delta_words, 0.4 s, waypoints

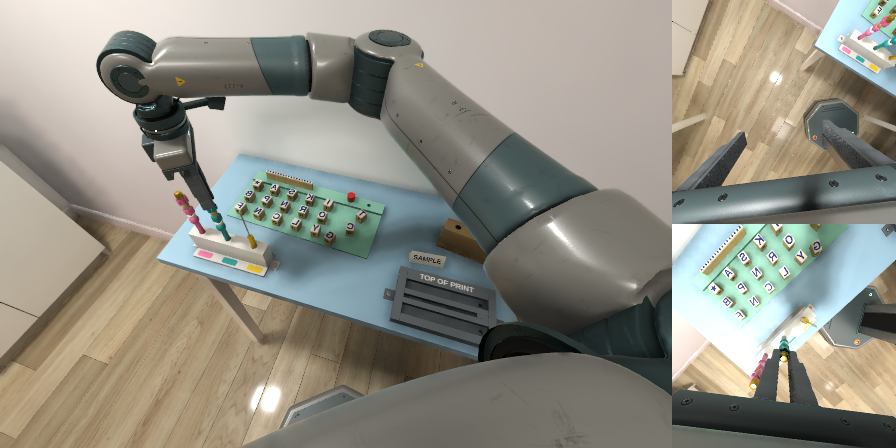R -265 433 390, 0 100 0, 34 0 -94, 14. L -554 262 114, 0 100 0, 94 0 35, 128. Base. Camera 651, 0 80 60, 100 0 0

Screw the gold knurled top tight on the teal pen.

R right 0 cw 49 close 5 L right 0 B500500500
